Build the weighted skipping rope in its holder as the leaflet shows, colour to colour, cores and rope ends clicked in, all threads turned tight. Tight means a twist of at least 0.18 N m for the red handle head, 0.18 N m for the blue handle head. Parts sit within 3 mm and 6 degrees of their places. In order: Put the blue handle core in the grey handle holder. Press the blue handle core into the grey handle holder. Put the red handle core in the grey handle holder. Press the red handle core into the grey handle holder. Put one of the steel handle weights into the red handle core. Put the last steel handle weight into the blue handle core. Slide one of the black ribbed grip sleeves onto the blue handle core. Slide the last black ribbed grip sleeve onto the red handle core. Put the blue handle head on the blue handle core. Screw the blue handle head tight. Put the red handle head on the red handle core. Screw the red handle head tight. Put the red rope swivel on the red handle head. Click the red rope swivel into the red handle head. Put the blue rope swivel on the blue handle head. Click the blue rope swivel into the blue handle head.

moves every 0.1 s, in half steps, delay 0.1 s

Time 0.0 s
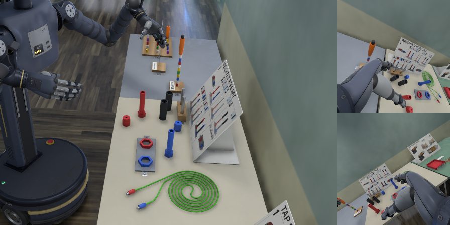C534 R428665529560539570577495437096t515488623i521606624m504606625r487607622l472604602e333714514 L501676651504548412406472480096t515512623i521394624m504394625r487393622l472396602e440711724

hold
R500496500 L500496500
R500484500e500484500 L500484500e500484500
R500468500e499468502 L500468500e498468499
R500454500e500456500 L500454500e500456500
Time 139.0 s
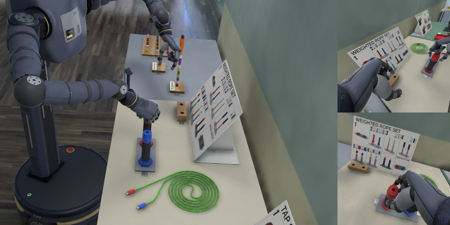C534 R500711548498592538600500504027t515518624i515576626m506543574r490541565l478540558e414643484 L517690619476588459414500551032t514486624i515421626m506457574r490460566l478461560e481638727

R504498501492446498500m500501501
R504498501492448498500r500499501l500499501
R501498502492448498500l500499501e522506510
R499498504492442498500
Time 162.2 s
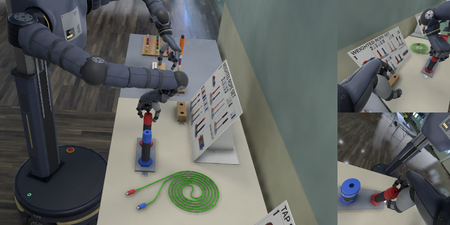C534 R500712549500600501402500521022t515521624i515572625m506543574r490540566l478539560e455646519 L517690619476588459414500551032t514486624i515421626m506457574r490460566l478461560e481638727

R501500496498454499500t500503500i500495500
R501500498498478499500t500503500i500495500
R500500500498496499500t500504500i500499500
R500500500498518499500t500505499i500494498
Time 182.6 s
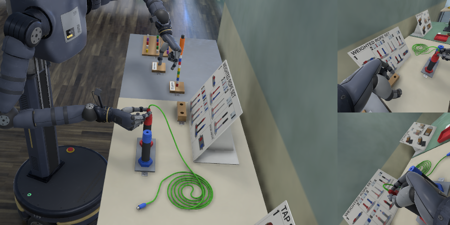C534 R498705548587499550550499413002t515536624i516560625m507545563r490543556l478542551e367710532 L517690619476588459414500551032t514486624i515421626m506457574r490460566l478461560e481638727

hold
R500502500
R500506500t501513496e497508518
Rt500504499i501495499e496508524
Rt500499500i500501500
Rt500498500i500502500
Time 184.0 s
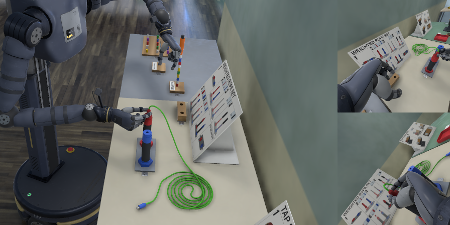C534 R498704548587506550550499413006t515533624i516563625m507545563r490543556l478542551e368707525 L517690619476588459414500551032t514486624i515421626m506457574r490460566l478461560e481638727

R502490501483500533500
R499490502481500532500
R501488502481500532500i500499500
R503488503483498533500
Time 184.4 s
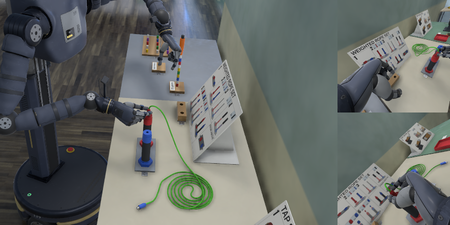C534 R499703548583531547550499413006t515533624i516563625m507545563r490543556l478542551e377699510 L517690619476588459414500551032t514486624i515421626m506457574r490460566l478461560e481638727

R504488501483498533500
R502490501481500532500t500498500m500500502r500499502l500499501
R503488503482500530500i500501500e561482481
R505488503483500531500t500498500m500499506r500498506l501498505
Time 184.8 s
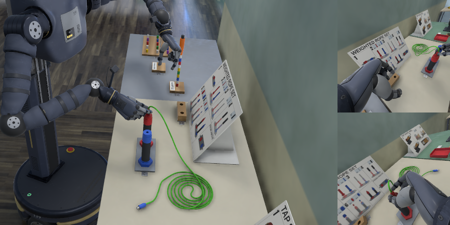C534 R499702548572556541550500413006t515532624i516562625m507545564r490542557l478541551e389695504 L517690619476588459414500551032t514486624i515421626m506457574r490460566l478461560e481638727

R506488502483500533500t500498500m499499504r500499504l501499504
R503490503483500533500m499499506l501498504
R503490503481500532500t500503500i500497500m499500507r500499505l500499505
R505490503481500532500
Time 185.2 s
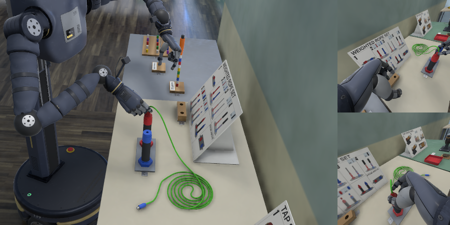C534 R499701548557575533550500413008t515530624i516563625m506543570r490541562l479539556e403693505 L517690619476588459414500551032t514486624i515421626m506457574r490460566l478461560e481638727

R506490502484500529500t500504500i500496500m500500503
R504494501491500518500t500503500i500496500
R500500500496500507500t500501500i500498500
R498504499t501508498i501492498m500500499r500500499l501500499
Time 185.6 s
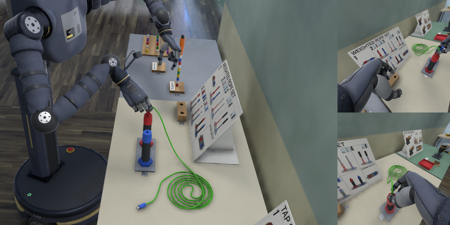C534 R500700548543587525550500413001t515535624i516558625m506544574r490540566l478539560e412691507 L517690619476588459414500551032t514486624i515421626m506457574r490460566l478461560e481638727

R498508499t500502500i500499500m500500499r500501500l501500500
R500512500t500504499i501495499
R500514500t500504499i501495498m500500498r500500498l500501498
R500516500t500505499i501493498m500500497r500500497l500500498
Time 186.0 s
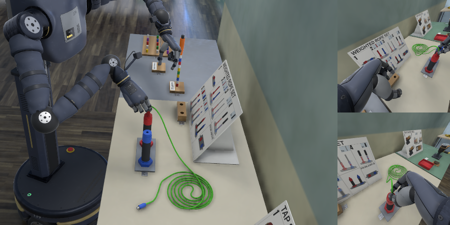C534 R499701548544586525550500413000t516537624i516556625m506544573r490541565l479539559e411691507 L517689619476588459414501551032t514486624i515421626m506457574r490460566l478461560e481638727

R500520500t500506498i501493498m500500497r500500497l500500497e495500497
R500522500t500508497i501492497m500500497r500500497
R500524500t499509497i501490497m500500497r500500497l500501498
R499524502t499510497i501489496m500500497l501501498
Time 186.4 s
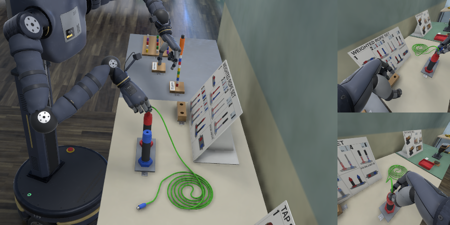C534 R499701548545586525550499413000t517538623i517556625m506544570r490540562l479539556e411691506 L517689619476588459414501551032t514486624i515421626m506457574r490460566l478461560e481638727

Rt500511497i502488496m500500497r500501498l501501498
Rt500512496i502487495m500500497r500501498l500501498
hold
Rt500513496i502486495m500501497r499501498l500501498
hold
R500518500t499512496i502487495r500501498l500501498
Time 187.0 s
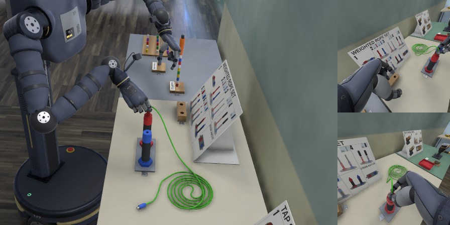C534 R499701548545586525550499413000t517538624i517556625m506545564r490542558l479541552e411691506 L517689619476588459414501551032t514486624i515421626m506457574r490460566l478461560e481638727

R500510500t499511496i501488495
R500504500t499505498i501494497m500500502r500500502l501499501
R499498502t498496500i499504500m500499503r500498506l501499503
R499492502t499490501i499510501m500497507r500499505l501498507
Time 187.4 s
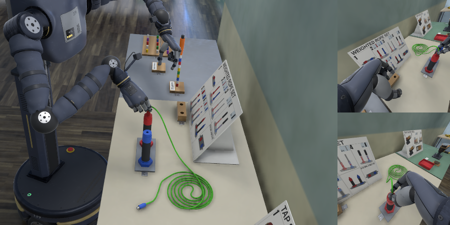C534 R499701548543587525550500413000t516537623i517557625m506545565r490541559l479541553e412691506 L517690619476588459414500551032t514486624i515421626m506457574r490460566l478461560e481638727

R498486499t498489501i498510501m500499508
R495478497t499493501r500500502l500499504
R493474496m500501503r500500502
R493480496m500500502r500500502
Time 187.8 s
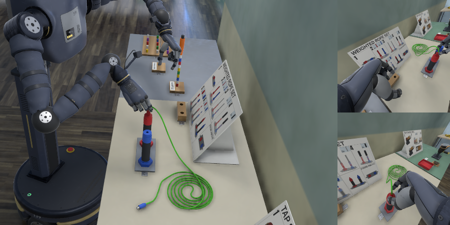C534 R499698548543587525550500413013t515527625i515567626m506543573r490541563l479539558e413690506 L517689619476588459414500551032t514486624i515421626m506457574r490460566l478461560e481638727

R497490497i500499500r500500502l500500501
hold
hold
Rr500499501
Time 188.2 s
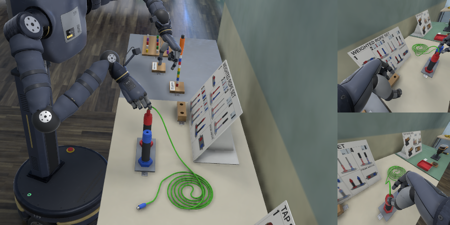C534 R498696547543587525550500413013t515527625i515566626m506543574r490540566l479539560e413689506 L517690619476588459414500551032t514486624i515421626m506457574r490460566l478461560e481638727

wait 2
R489482493499500502500t500497500i500504500
R478468482497500503500
R468482456493498511500t500497500e480472466
R462512432488498520500e460468456
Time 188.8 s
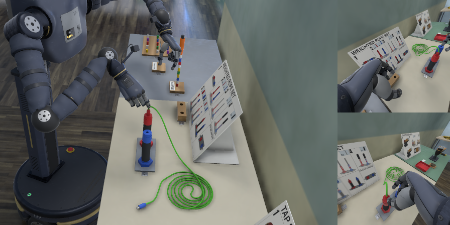C534 R493692541538590522551499414018t515524625i515570626m506543575r490540566l479539560e411686502 L517690619476588459414500551032t514486624i515421626m506457574r490460566l478461560e481638727

R469536415484498527500e455470459
R483550410484498529500e463474467
R497554412482498528500e476476475
R504556414482498530500e490478483
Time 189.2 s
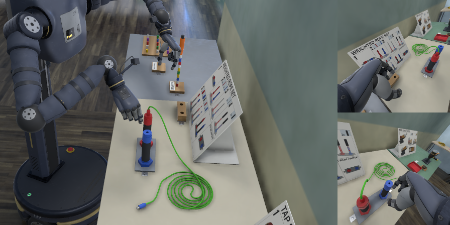C534 R489702524521597512552499414018t515523625i515570626m506543575r490540566l479539560e404681495 L517690619476588459414500551032t514486624i515421626m506457574r490460566l478461560e481638727

R509556413480498530500
R511558412480498530500
R513560412481498532500
R517560415481498532500
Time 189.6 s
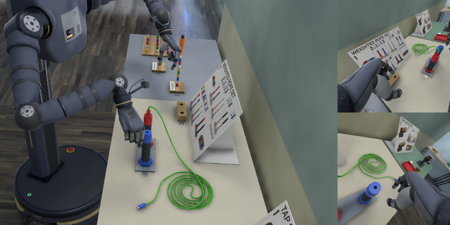C534 R491714505498600498553500415018t515523625i515570626m506543575r490540566l479539560e405678493 L517690619476588459414501551032t514486624i515421626m506457574r490460566l478461560e481638727

R522560417480498530500
R526560418480498530500
R530560419480498528500
R532562420481498526500
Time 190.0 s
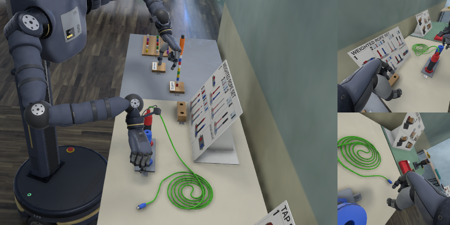C534 R495727486476596484555500416018t515523625i515570626m506543575r490540566l479539560e414677496 L517690619476588459414501551032t514486624i515421626m506457574r490460566l478461560e481638727

R535560424483496524500
R535554431484496523500
R529540448488498515500
R521528468491500510500
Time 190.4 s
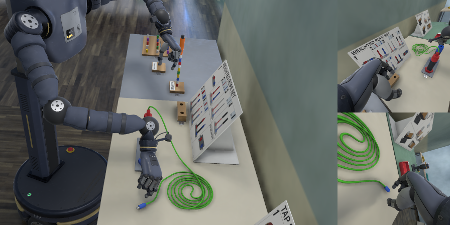C534 R501738471460588474556501417018t515523625i515570626m506543575r490540566l479539560e427677504 L517690619476588459414500551032t514486624i515421626m506457574r490460566l478461560e481638727

R512516485
R508506494
R503502497498498499500
hold
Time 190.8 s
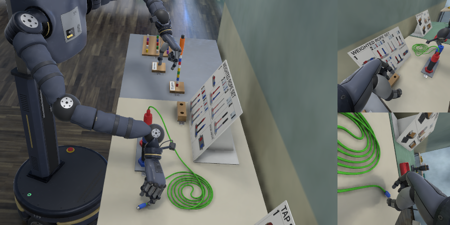C534 R503740469458586472556500417018t515523625i515570626m506543575r490540566l479539560e431677507 L517690619476588459414500551032t514486624i515421626m506457574r490460566l478461560e481638727

R499500502
hold
hold
hold
R495514497
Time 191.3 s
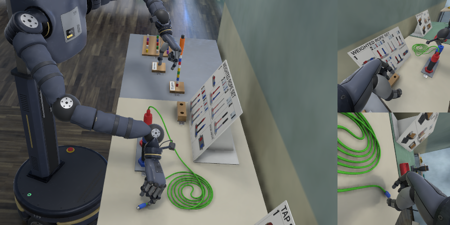C534 R503740469459587472556500417018t515523625i515570626m506543575r490540566l479539560e430677507 L517690619476588459414500551032t514486624i515421626m506457574r490460566l478461560e481638727

R488526493
R486530490
R488524491t500506500i500495500
R491518495t500507500i500494500
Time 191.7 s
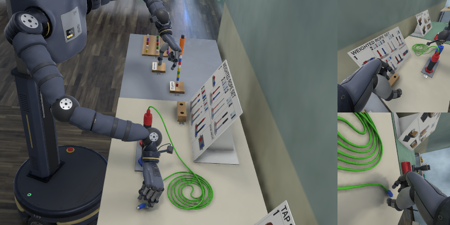C534 R501745467459587472556500417018t515523625i515570626m506543575r490540566l479539560e429679507 L517690619476588459414500551032t514486624i515421626m506457574r490460566l478461560e481638727

Rt500507500i500493500
R498502499t501506500i501493500
Rt501506500i501493500
Rt500506500i501493500
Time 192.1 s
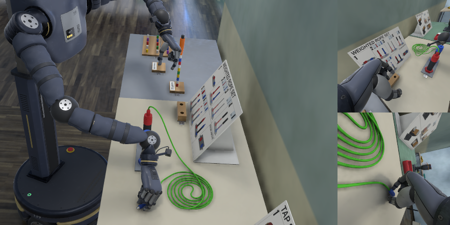C534 R500747467459587472556500417006t515532625i515562626m506543575r490540566l479539560e429679507 L517690619476588459414501551032t514486624i515421626m506457574r490460566l478461560e481638727

R500504500t500506499i501492499
Ri501492497m500500499
Rt501510496i502487495m500500497r500501498l500500498
Rt502516494i503483493r500500497
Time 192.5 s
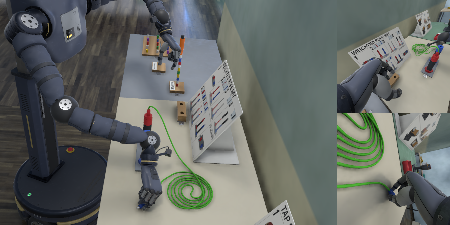C534 R500747467459587471556500417002t515534625i516559626m506543573r490540565l479539559e429679507 L517690619476588459414501551032t514486624i515421626m506457574r490460566l478461560e481638727

Rt502517494i503483494m500500497r500500497l501500497
Rm500500497r500500497
Rm500500497r500500497l501501498
R499500502m500500497r500500497l500500498e502494494
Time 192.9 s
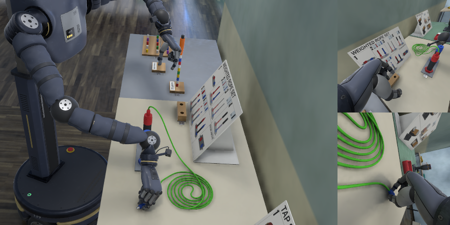C534 R500747467459587471556500417001t515535624i516559626m507544569r490540562l479540556e429679507 L517690619476588459414501551032t514486624i515421626m506457574r490460566l478461560e481638727

R499478502
R499452504503502495500t502514495i502485495m500500497r500500497l500500498
R496424514513504476500t502510497i502490497m500500497l500501498
R492408529522506458500t502509497i502491497m500500497r500501498l500501498
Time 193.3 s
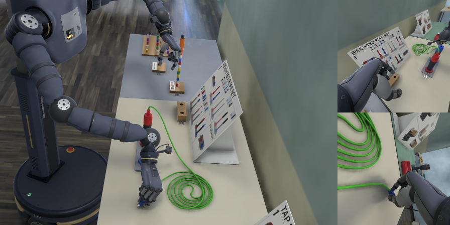C534 R500740468462588474556499417002t515535624i516559626m507544567r491540559l479540554e424677501 L517690619476588459414500551032t514486624i515421626m506457574r490460566l478461560e481638727

R489406547529508446500t502511497i502489497m500501497l500501498
R489414563533510438500t501513496i501488496r499501499
R489424574534510437500t501514495i501486495r499501499l500501499e407496467
R489434580534510435500t501516495i502485494e411498476
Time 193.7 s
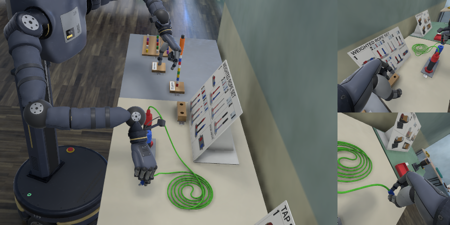C534 R500722479500600494550495413002t515534624i516559626m507545563r490541557l478541552e404675491 L517689619476588459414500551032t514486624i515421626m506457574r490460566l478461560e481638727

R490440582536510435500t502517494i503483494r500501499
R490442584536508435500r500502499
R491446587534508435500
R492450591534508437500
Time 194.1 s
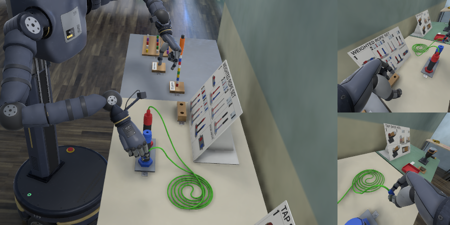C534 R499708498546587517542496409002t515535624i516559626m507545563r490543556l478542551e387678490 L517690619476588459414500551032t514486624i515421626m506457574r490460566l478461560e481638727

R493458594533508440500
R495470590529508446500
R497494565521506460500e470552544
R498512539513502475500e479536534
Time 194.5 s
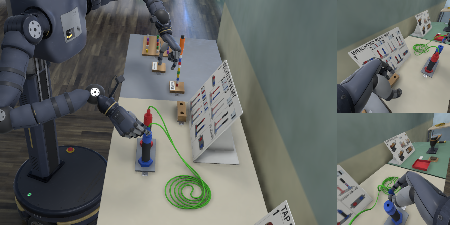C534 R498699517577557529535500406002t515535624i516559626m507545563r490543556l478542551e378688498 L517690619476588459414500551032t514486624i515421626m506457574r490460566l478461560e481638727

R499516518507500488500t502514496i502486495
R500510508503500495500t501510497i501490497
Rt501508498i501492498
Rr500500501
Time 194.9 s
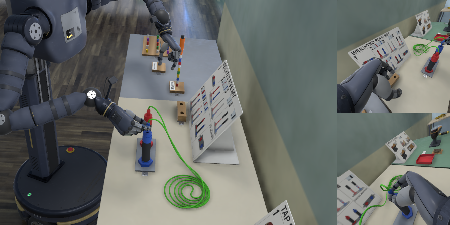C534 R499701520582549531535502406002t515534625i516559626m507545563r490543556l478542551e377691501 L517690619476588459414500551032t514486624i515421626m506457574r490460566l478461560e481638727

Ri501491497m500500501
Rl501500501
hold
hold
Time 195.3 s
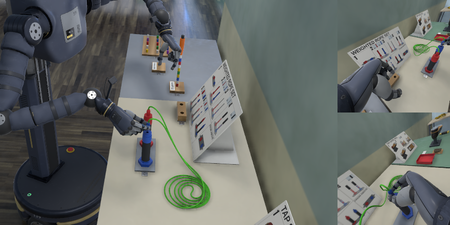C534 R499701520582549531535502406003t515534625i516559626m507545564r490543557l478542552e377691501 L517690619476588459414500551032t514486624i515421626m506457574r490460566l478461560e481638727

hold
hold
hold
hold
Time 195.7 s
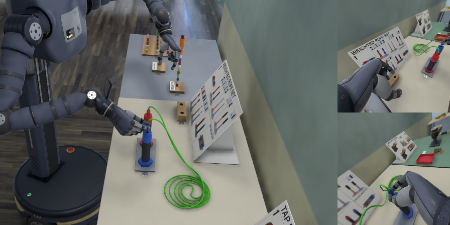C534 R499701520582549531535502406003t515534625i516559626m507545564r490543557l479542552e377691501 L517690619476588459414500551032t514486624i515421626m506457574r490460566l478461560e481638727

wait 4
R500500500499500498500
R499502498497500497500
R499502498495500497500
R499502498495500497500
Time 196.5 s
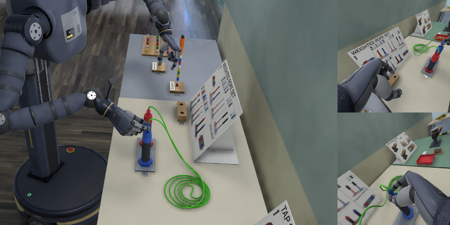C534 R498702520582548530535499406003t515534625i516559626m507545564r490543557l479542552e376691501 L517690619476588459414500551032t514486624i515421626m506457574r490460566l478461560e481638727

R498506499
R500510500
R500512500
R500512500
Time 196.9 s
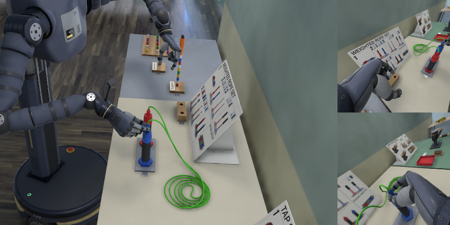C534 R498703520583548529535497406003t515534625i516559626m507545564r490543557l479542552e375692502 L517690619476588459414500551032t514486624i515421626m506457574r490460566l478461560e481638727

hold
hold
hold
hold
hold
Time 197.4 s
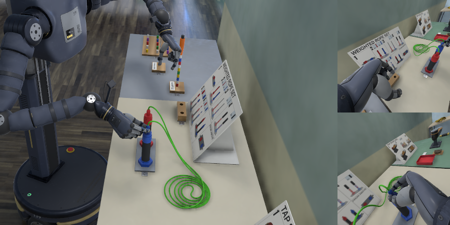C534 R498704520583548529535497406003t515534625i516559626m507545564r490543557l479542552e375693503 L517690619476588459414500551032t514486624i515421626m506457574r490460566l478461560e481638727

R500502500t501514496i502487496m500500501r500499501l500499500
R500506500t501513496i502488496r500499500
Rt501504499i501496499m499500500r500500499l500501500
Rt500499500i500501500m500500499r500501499l500501500
Rt500497500i500502500r500501500
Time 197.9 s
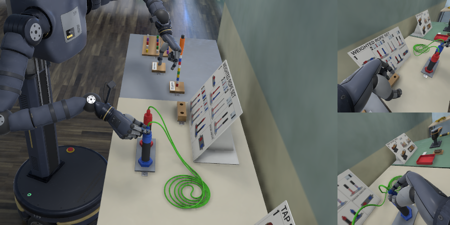C534 R498705520583548529535497406004t515533625i516560626m506545564r490543557l478542552e375693503 L517690619476588459414500551032t514486624i515421626m506457574r490460566l478461560e481638727

Rt500496500i499503500
Rt500496500i499504500
Rm500500502r500499502l500500501
Rt500499499i500502499m500499507r500498506l501498505
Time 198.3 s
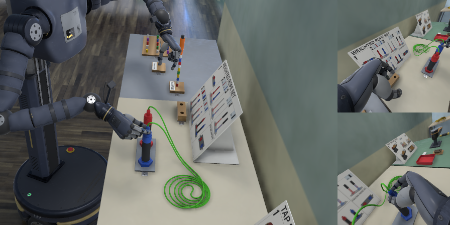C534 R498705520583548529535497406010t515529625i515564626m507545564r490543558l478542552e375693503 L517690619476588459414500551032t514486624i515421626m506457574r490460566l478461560e481638727

Ri500500499r500499504l500498503
Rt500501500m499500503r500501503l501497504
Rm499500502r500500502l501498503
Rm500500502
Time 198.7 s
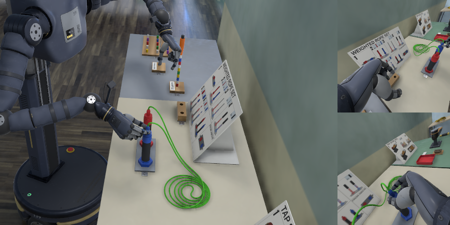C534 R498705520583548529535497406010t515529624i515564625m506544570r490542562l479539557e375693503 L517690619476588459414500551032t514486624i515421626m506457574r490460566l478461560e481638727

R500498500499502502500m500500502r500499502
R502492501494502513500m500500502l500501501
R505486503491500527500m500500502
R505484503491500535500m500500502r500499501e557474472
